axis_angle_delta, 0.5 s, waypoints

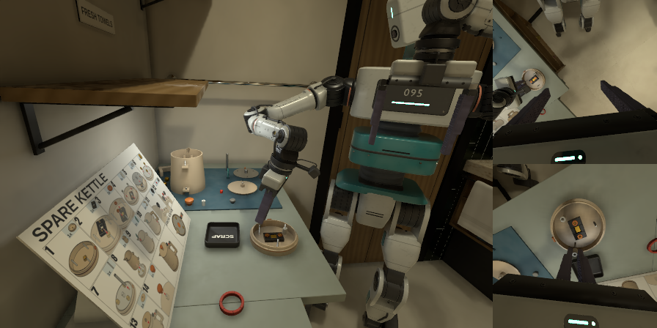R 464 -350 868, 0 -25 -97, 100 0 0, 13. L 439 -37 1137, 0 0 -100, 0 100 0, 128. Base. Camera 1043 -163 1261, -86 -36 -35, -40 91 5

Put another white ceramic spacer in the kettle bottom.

right position: -0.1 0.1 -0.7; rotation: 0.07 0.12 -0.99 0.6; gripper: 0.0
base: 0.0 0.0 0.0
